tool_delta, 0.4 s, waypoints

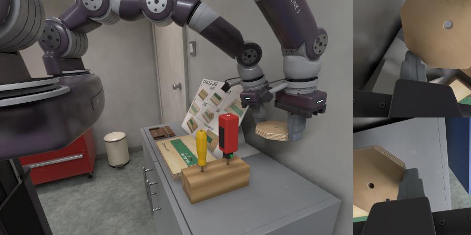R 298 211 425, 12 99 9, 30 5 -95, 0. L 262 212 550, 28 95 12, -70 29 -65, 0. Base. Camera 1183, -2 32 95, 100 7 0

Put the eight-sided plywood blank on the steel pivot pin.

R499487420501500508500 L509478422498504508500 B500500500
